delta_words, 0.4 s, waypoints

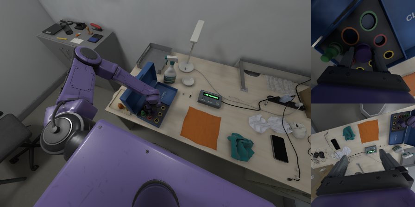R 399 123 167, 0 100 0, -91 0 42, 94. L -17 709 319, 0 100 0, 96 0 27, 53. Base. Head 25 62. Camera 751, 0 88 47, 100 0 0

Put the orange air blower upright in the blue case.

R right 0 L left 1 up 153 tipaway 0
